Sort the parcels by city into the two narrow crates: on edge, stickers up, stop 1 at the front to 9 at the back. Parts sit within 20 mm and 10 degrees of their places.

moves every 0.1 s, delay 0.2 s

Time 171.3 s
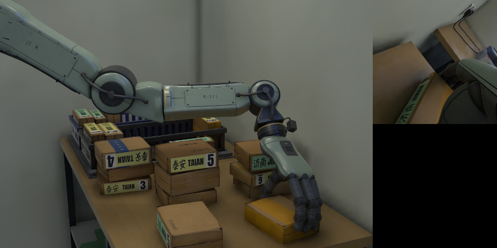C516 R552624502482598490551501414115t520482644i527635642m505632646r484632642e457560530

R499474500e500480500
R500476500e500480500
R501481500t497508502m501493502r500495502e501479500
R500489500e501481500
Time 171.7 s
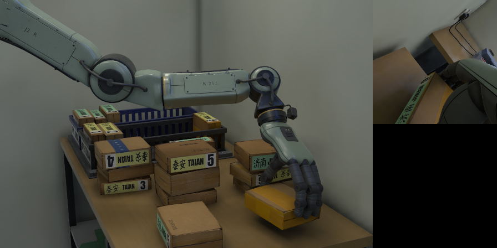C516 R552615502482598489551500414115t520482644i527635642m505632646r484632642e457551530

Re500491500
hold
Rt497508502r501494502
hold
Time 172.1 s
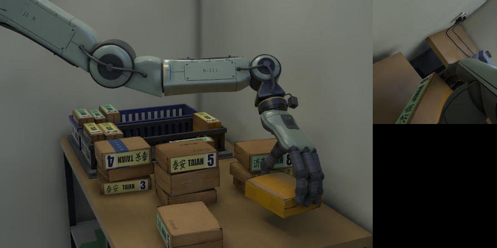C516 R552611502482598489551500414115t520482644i527634642m505632647r483631643e457547530

hold
R499492504502500497500
R498486509504501493500
R497482512505501490500
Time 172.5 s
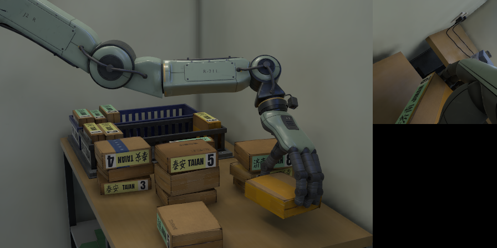C516 R552610502484598491551500414115t520481644i527634643m505632647r484631643e456548530

R496478514507501488500
R496477515507502487500
R496477516507502487500
R495474519508502486500
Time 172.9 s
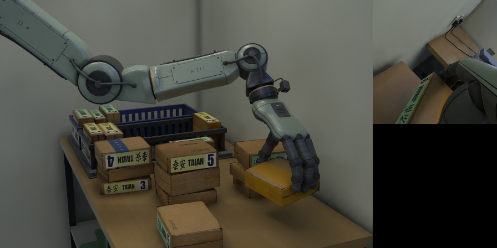C516 R551601509502600501549500413115t520481644i527634643m505632647r484631643e447559531

R495471520509502484500
R494469522510502481500
R493465527512503477500
R493467531513503474500
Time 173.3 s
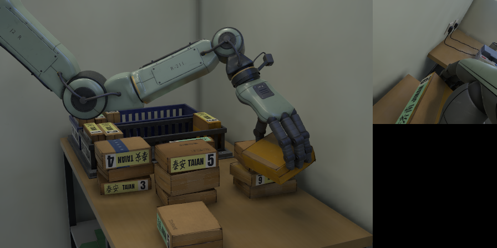C516 R550588518527595514547500412115t520481644i527634643m505632647r484631643e437568532

R493477533513503473500
R493490533513503473500r500493502
R494499533513503472500
R495503531512504472500
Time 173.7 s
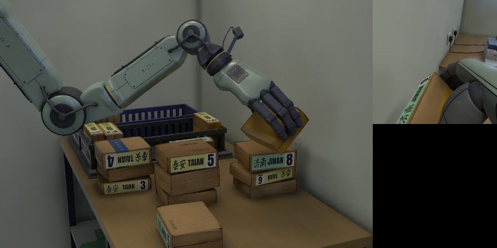C516 R548577533562573529542500409115t519481644i527634643m505632647r484631643e421578534

R495504529510503475500
R496505526509502478500
R497508522508502481500
R498513519506502484500
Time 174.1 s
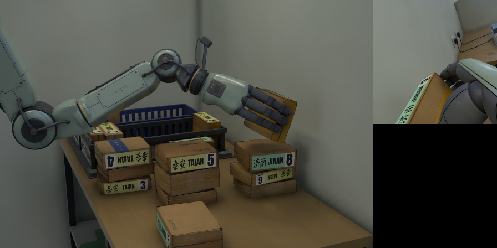C516 R547576546585539535538500407115t519481644i527634643m505632647r483631643e405585536

R498515514505501489500
R498514507503500495500
R499510502
hold
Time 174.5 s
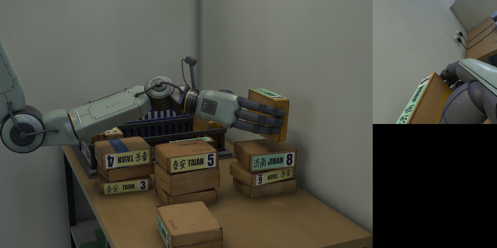C516 R546581552591522536536500407115t519481644i527634643m505632647r483631643e400586537

hold
hold
hold
hold
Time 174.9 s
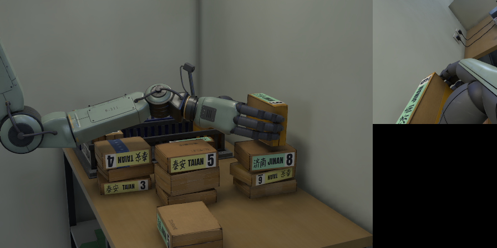C516 R546583552591521536536501407115t519481644i527634643m505632647r483631643e400586537

R500499499
hold
R500499499
Rt497507501r501492502
R500499500
hold
R500501500
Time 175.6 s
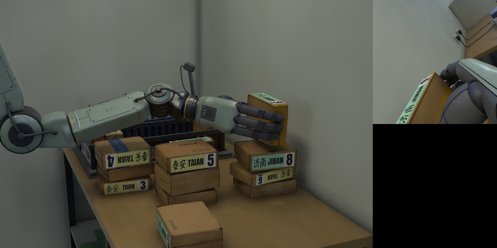C516 R546583552591521536536501407115t519482644i527634643m505632647r483631643e400586537

R499504500499500499500
R499508499
R499510499499499499500
R499508499
R499505499t498505501i500497501m500495501r501494502
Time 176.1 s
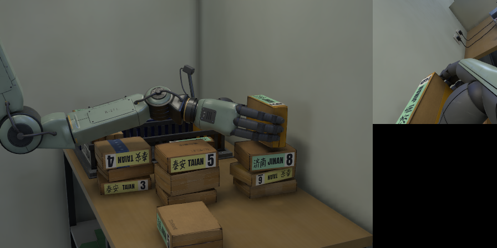C516 R546585552591521536537499407115t519482644i527634643m505632647r483631643e399586536

Rt499502500i500499500m500498500r500498501
R500500500t500499500i500501500m500501500r500501500
R500498500t500499500i500501500
Rt500499499i500501499m500501499r500500499
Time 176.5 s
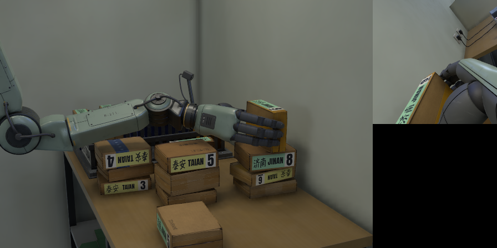C516 R546587552591520536537499407115t519481643i527635642m505633647r483632643e399587536

R500498500r500500499
R500498500t502498498i500503497m500503497r500502498
Rt507492495i500508494m500507494r501508494
Rt502486491i500512491m500510491r501513490
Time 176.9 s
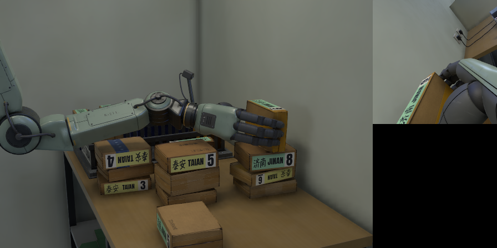C516 R546586552591520536537499407115t519479642i527636641m505634646r483634642e399586536

Rt500489494i500509494m500509493r501508493
Rt495495497r500506495
Ri500500501
Rt497501500i500498502
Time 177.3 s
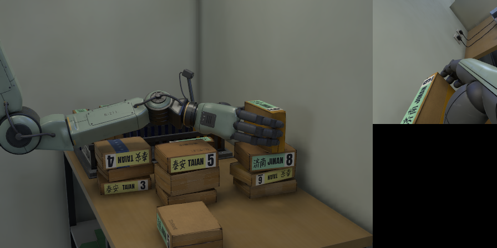C516 R546586552591520536537499407115t522465635i527648633m505645636r484645633e399586536

Rt499500500
R499501500i500498502
Ri500499501
R500500500
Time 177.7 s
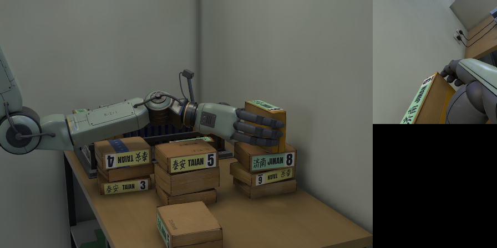C516 R546586552591520536537499407115t519466636i527646635m505646636r484647631e399587536

hold
hold
R500493500
R499484500
R498471500499498501500
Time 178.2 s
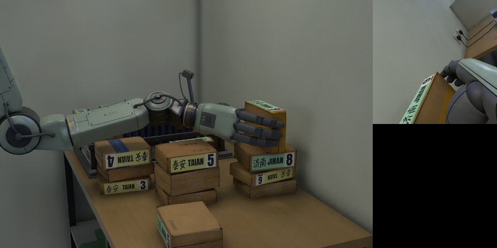C516 R546584551591520536537499407115t519466636i527645635m505646636r484647631e399586536

R498462499499495502500
R496467497499492503500
R495475496498490505500
R494479497497488505500
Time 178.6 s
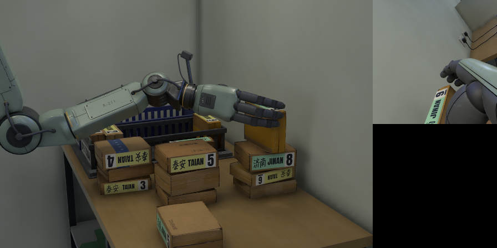C516 R544572551588524542544499410115t519466636i527645635m505646636r484647631e400586535

R494482498496487505500
R494489497496486506500
R494494497495485506500
R494495497495484505500
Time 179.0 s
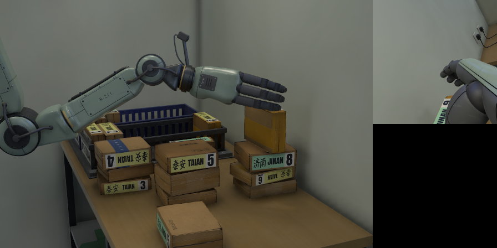C516 R541564550573535558562499422115t519466636i527645635m505646636r484647631e401586532

R495496497494482506500
R495498497492480507500
R494498498491477507500
R494498498489474507500
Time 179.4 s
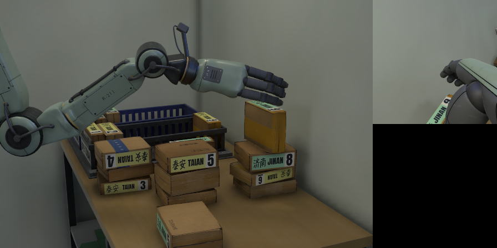C516 R538563550555546570580498439115t519466636i527645636m505646636r484647631e407585528

R496498498488473506500
R497498498487472505500
R497498499486471504500
R499498500485471503500
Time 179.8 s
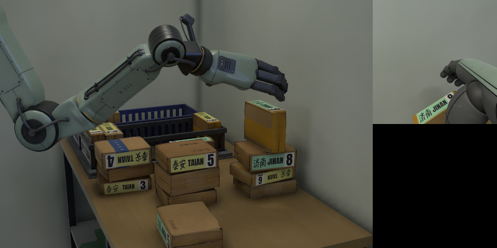C516 R534563549520562576597498477115t519466636i527645636m505646636r484647631e421578522

R500498501485472501500
R501497501486472499500
R502498502486472497500
R503498503486472496500
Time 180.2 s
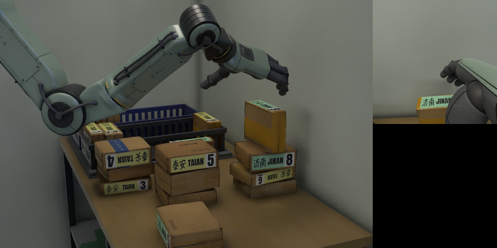C516 R532563549488578562598498521115t519466636i527645636m505646636r484647631e438566517

R503498503487473494500
R504498503487473492500
R504499504488472492500
R505498504489472491500
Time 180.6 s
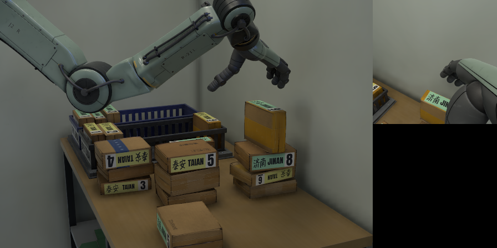C516 R533563549474591533576498565115t519466636i527645636m505646636r484647631e451554518

R506499504491472489500
R507499504492472488500
R507499503493472487500
R508499504495472486500
